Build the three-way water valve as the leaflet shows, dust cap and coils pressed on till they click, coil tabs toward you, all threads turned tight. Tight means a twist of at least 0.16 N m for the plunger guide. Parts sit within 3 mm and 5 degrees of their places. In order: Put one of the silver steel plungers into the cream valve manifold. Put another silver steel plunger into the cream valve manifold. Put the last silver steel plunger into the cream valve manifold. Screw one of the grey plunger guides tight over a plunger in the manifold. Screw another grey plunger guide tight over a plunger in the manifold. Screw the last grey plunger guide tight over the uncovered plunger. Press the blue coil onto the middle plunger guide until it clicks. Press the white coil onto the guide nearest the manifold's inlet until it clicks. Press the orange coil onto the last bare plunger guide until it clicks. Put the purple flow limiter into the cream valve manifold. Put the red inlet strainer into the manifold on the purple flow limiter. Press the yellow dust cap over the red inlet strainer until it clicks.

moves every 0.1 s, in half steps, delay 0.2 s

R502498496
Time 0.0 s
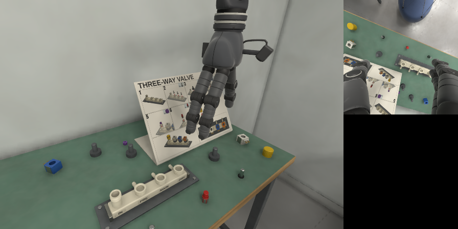C527 R529545344500600499440500420152t500408677i515590678m485590678e632432370

hold
R499498497
Re495498506
Re494494508
Re495492511
R502500496e495492511
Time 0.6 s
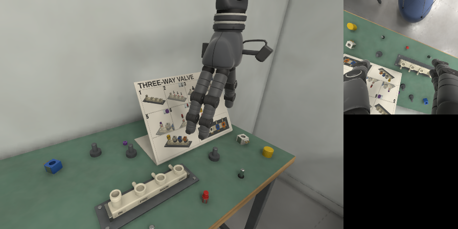C527 R529545344500600499440500420152t500408677i515590678m485590678e632430371

Re494488513
Re491488513
Re491486513
Re490486515
Re490484515
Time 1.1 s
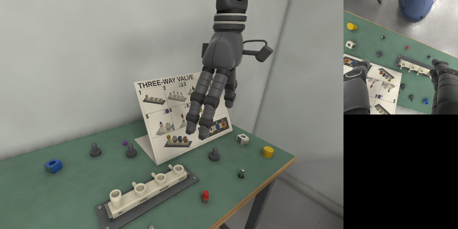C527 R529546344500600499440500420152t500408677i515590678m485590678e629426373

Re488484514
Re488484514
Re488484514
Re488484514
Re488484514
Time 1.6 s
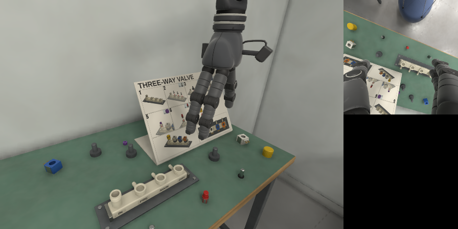C527 R529546344500600499439500420152t500408677i515590678m485590678e626420376

Re487482513
Re488484512
Re490488511
Re493490510
Re493490510
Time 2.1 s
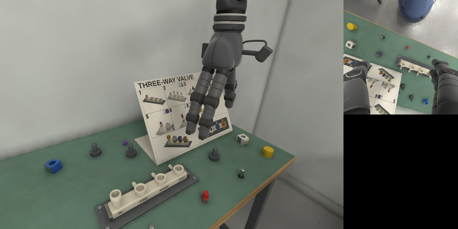C527 R529546343500600499439500420152t500408677i515590678m485590678e622415379

Re494492508
R499496497e495496506
Re497498505
hold
hold
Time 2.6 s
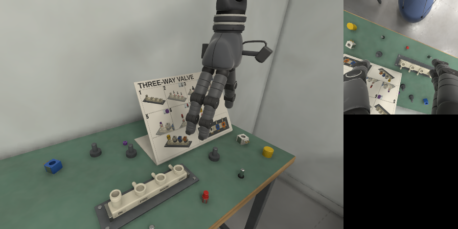C527 R529546344500600499439499420152t500408677i515590678m485590678e620411380

hold
hold
B501501499
B508505495
B519512488
R495498497 B529519482
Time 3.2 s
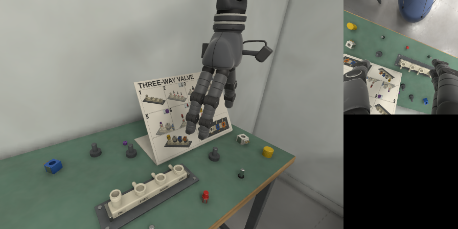C527 R529545344500600499439499421152t500408677i515590678m485590678e619411380

B535523479
B539525477
B537523478
B529519482
B520513487
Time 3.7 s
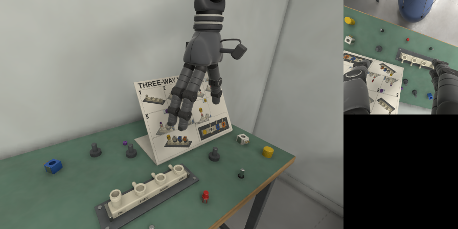C527 R518546353500600499434500425152t500408677i515590678m485590678e611411383

B509506494
hold
hold
hold
hold
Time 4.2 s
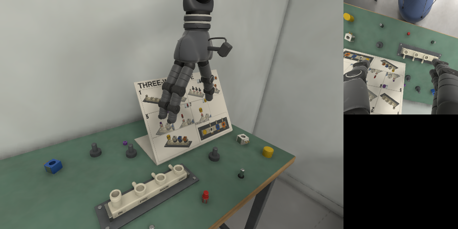C527 R516545357500600499431499427152t500408677i515590678m485590678e610411384

hold
hold
hold
R511506496t500504500i500496500m500496500e512530517
R521518497t500512500i500488500m500488500e523552529
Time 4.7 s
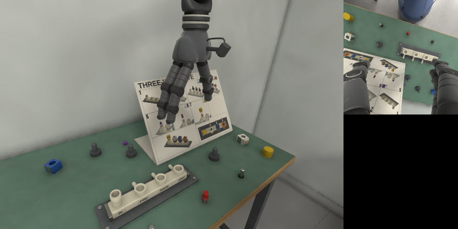C527 R515545357500600499431499427152t500408677i515590678m485590678e610411384

R534532499e531550528
R542540496497500501500t500510499i500490499m500490499e535544524
R549546495t500507499i500490499m500490499e547564532
R554548495498500499500t500506500i500489500m500489500e550572534
R555550496498500499500t500506500i500488500m500488500
